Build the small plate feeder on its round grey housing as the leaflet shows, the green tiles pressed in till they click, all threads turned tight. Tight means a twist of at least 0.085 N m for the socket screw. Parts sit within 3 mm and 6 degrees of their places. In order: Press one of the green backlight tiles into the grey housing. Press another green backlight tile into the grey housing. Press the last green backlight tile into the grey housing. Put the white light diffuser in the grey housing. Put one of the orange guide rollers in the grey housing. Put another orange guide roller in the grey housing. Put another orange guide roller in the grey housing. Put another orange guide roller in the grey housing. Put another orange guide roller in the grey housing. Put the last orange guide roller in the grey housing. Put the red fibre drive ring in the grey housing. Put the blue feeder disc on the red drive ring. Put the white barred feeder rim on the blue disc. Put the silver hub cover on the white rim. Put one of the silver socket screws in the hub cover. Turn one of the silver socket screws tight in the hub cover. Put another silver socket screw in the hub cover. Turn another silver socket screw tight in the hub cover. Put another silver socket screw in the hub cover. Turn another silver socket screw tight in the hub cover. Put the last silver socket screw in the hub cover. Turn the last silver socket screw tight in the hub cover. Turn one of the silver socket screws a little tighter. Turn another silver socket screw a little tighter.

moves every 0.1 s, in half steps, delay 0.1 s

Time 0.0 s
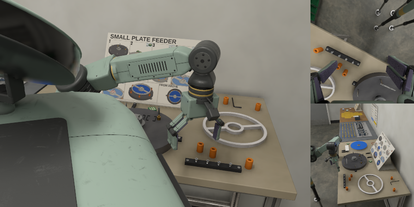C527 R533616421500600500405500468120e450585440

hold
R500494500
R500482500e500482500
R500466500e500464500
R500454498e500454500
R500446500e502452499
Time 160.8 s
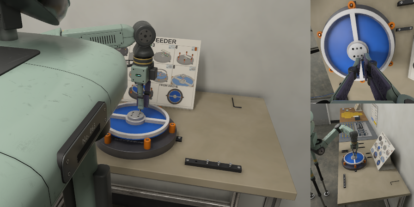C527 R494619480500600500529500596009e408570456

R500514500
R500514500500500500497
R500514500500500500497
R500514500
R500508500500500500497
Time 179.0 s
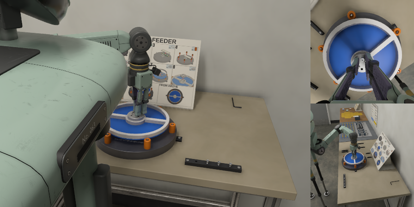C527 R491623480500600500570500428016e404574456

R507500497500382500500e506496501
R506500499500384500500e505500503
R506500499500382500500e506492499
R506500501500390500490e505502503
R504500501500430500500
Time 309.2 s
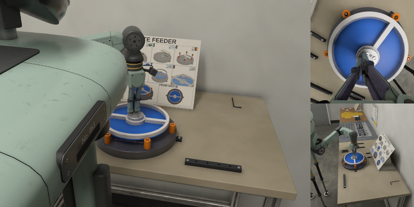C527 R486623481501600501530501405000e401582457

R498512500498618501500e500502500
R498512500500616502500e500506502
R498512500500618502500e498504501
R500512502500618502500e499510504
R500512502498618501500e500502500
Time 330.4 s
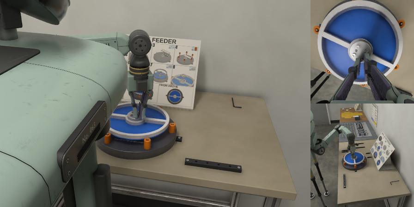C527 R491624473500600500596500528008e403574455

R494498501500588500500
R494500501500606500500
R493500503502600500500e501532513
R496500501500564500500
hold
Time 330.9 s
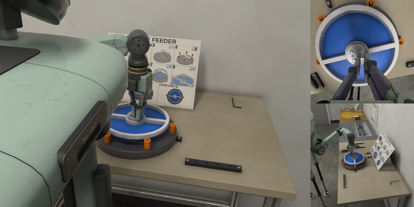C527 R490624473500600500589500454008e403582458

hold
hold
R498500500500500502510
R498500500500500502506
hold
hold
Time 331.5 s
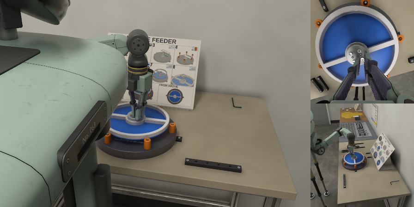C527 R490623473500600500587500450013e403583459

R500496500
R500488498
R500484502500512500500
R497492505500536500500e500500500
R496498509500562500500e495492495
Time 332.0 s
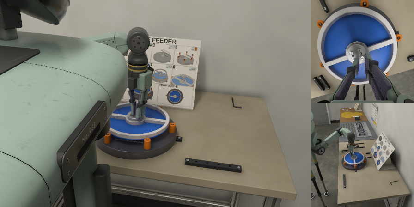C527 R490621473500600500583500444015e403582459

R495500513500586500500e494490492
R495498513500596500500e495494495
R494500515500600500500e495498497
R492500517500600500500e494502499
R492500515500602500500e496504499
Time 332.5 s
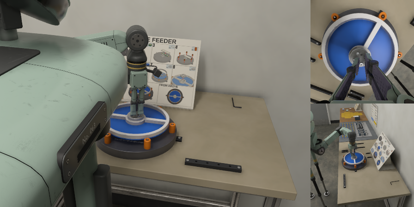C527 R488621477500600500524500403015e403580458

R494500515500600500500e495498497
R494498515500602500500e497498497
R492498515500600500500e496502499
R492500515500598500500e496502499
R495500513500588500500e497492495
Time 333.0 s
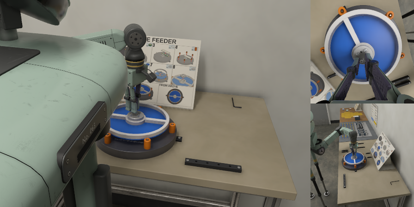C527 R486621481500600500427500431015e402581457

R496498509500574500500e500502500
R496500507500552500500e501512504
R499506504
R500510500500504500500
R500512498
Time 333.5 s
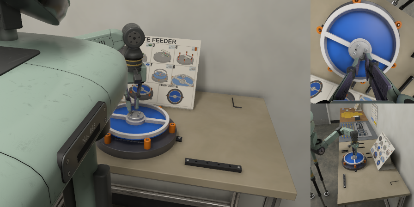C527 R485621483500600500404500472015e401582458

R500510500
R500508502
hold
hold
R500500500500500500486
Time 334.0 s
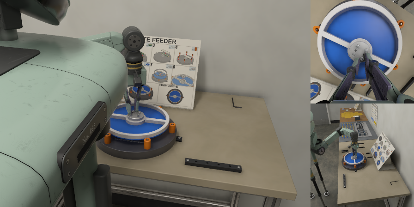C527 R485624483500600500404500472015e401583458

hold
hold
hold
hold
hold
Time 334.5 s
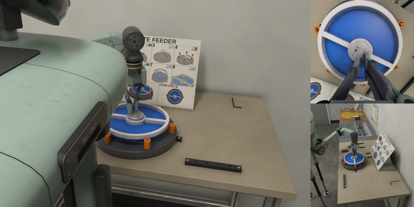C527 R485624483500600500404500472009e401583458

hold
hold
R502500499500546500500e501486496
R504500499500590500500e504494501
R505500497500604500500e505500503
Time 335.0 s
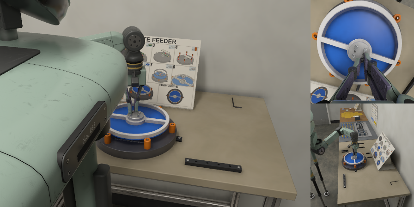C527 R486624483500600500400500504008e401582458

R505500497500600500500e504498501
R502500499500564500500
R500500500500526500500
hold
hold
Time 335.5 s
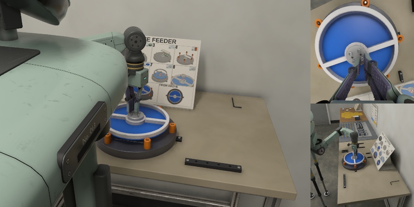C527 R487624483500600500413500550009e402582458

R500500500500500500510
R500500500500500500505
hold
hold
R500498500
R500490500
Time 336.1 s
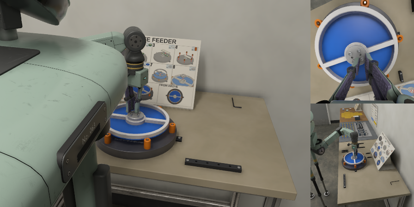C527 R486624483500600500413500550014e402583458

R500484500500496500500
R500488498500474500500
R497496493500448500500
R496500491500424500500
R495498488500406500500
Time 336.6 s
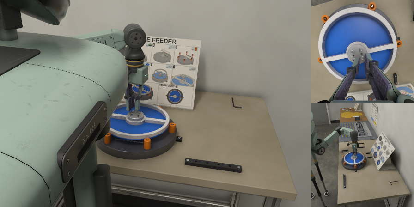C527 R486621482500600500405500532014e402579457

R495498488500400500500
R495500488500398500500e493480486
R496500489500398500500e494492492
R495500488500396500500e493500496
R495498488500398500500e492508498
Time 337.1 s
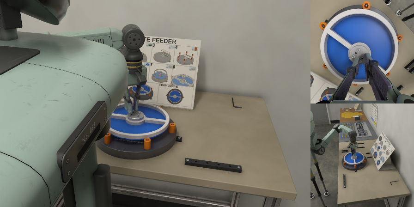C527 R485621479500600500417500444014e400572452

R495498488500398500500e493502496
R495500488500398500500e493498494
R496500489500402500500e494494492
R496500491500416500500e494504499
R497500493500436500500e495512503
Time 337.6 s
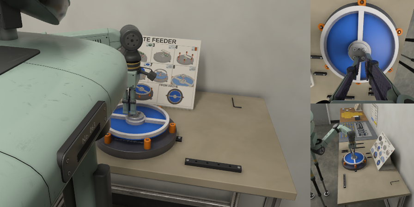C527 R484621476500600500505500400014e398573451

R499502496500462500500
R499508498
R500510500
R500512500
R500510500
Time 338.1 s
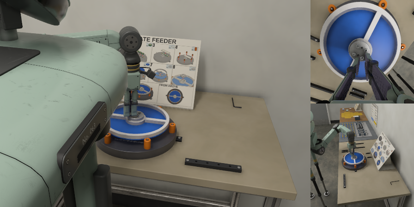C527 R483622475499600500528500404014e397574451

hold
R500502500
R500500500500500498492
hold
hold
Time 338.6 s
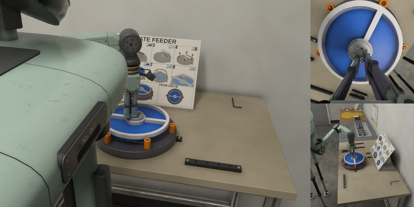C527 R483624475500600500528500404013e397575451

hold
R500500500
R500500500500500500496
hold
hold
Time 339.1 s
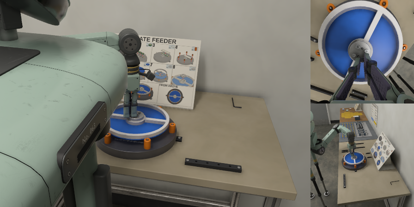C527 R483623475500600501528500404009e397575451

R500500502500546502500
R501500504500590502500
R503500507498606500500
R501500504498598500500e504518511
R501500502500560500500e499492498
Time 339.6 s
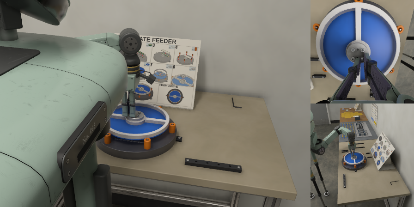C527 R483623476500600500467500406009e398582455

R500500500500522500500
R500500500500504500500
R500500500500500500504
R500500500500500500510
R500500500500500500506
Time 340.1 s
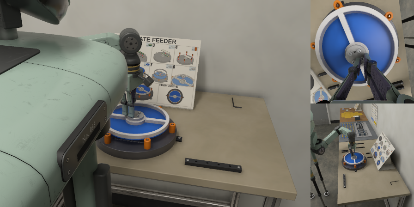C527 R484623476500600500450500413008e398580454

hold
hold
hold
R500492500
R502484500500496500500
R505486503500478500500
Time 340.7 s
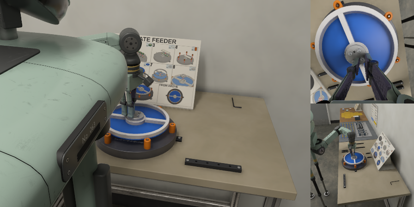C527 R483622476500600500451500413014e398580454

R509496506500456500500
R514500510500434500500
R520498511500416500500
R522498511500408500500e520482503
R522500511500408500500e521490507
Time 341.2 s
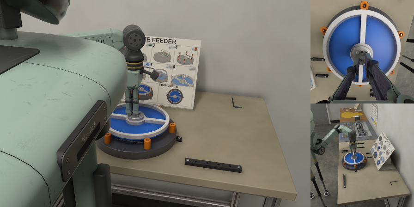C527 R487621478500600500497500400014e401573453

R522500513500406500500e520502513
R520498513502412500500e518498510
R518498510502424500500e517498508
R513500507500442500500e512510511
R507504504500468500500e505518512
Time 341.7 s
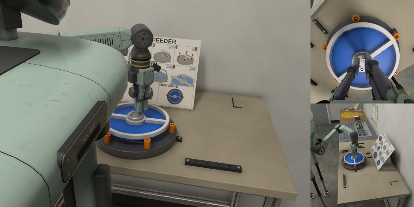C527 R493621482500600500574500433014e407573457

R501508502
R500510500
R500512500
R500510500
hold
